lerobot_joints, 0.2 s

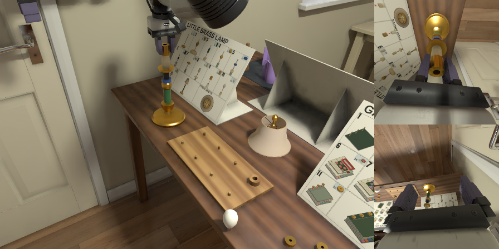R joints 50 19 -36 68 39 -104 24, 634 -225 408, 0 0 -100, 0 -100 0, 94. L joints 52 6 -102 102 50 -85 3, 284 -77 280, 0 0 -100, 99 -17 0, 29. Torso joints 642. Base. Camera 688 705 615, -43 -68 -59, -85 53 0
{"right_j1.pos": 49.7, "right_j2.pos": 18.8, "right_j3.pos": -35.6, "right_j4.pos": 68.5, "right_j5.pos": 39.1, "right_j6.pos": -103.8, "right_j7.pos": 24.0, "right_grip.pos": 100, "left_j1.pos": 52.0, "left_j2.pos": 5.7, "left_j3.pos": -102.4, "left_j4.pos": 102.2, "left_j5.pos": 49.6, "left_j6.pos": -84.7, "left_j7.pos": 3.1, "left_grip.pos": 31, "t1.pos": 642.5, "forward.pos": 0.0, "left.pos": 0.0, "turn_left.pos": 0.0}

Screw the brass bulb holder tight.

{"right_j1.pos": 49.6, "right_j2.pos": 18.8, "right_j3.pos": -35.5, "right_j4.pos": 68.6, "right_j5.pos": 39.1, "right_j6.pos": -104.0, "right_j7.pos": 24.0, "right_grip.pos": 100, "left_j1.pos": 57.7, "left_j2.pos": 4.0, "left_j3.pos": -108.6, "left_j4.pos": 102.1, "left_j5.pos": 53.6, "left_j6.pos": -79.5, "left_j7.pos": -21.1, "left_grip.pos": 21, "t1.pos": 641.8, "forward.pos": 0.0, "left.pos": 0.0, "turn_left.pos": 0.0}
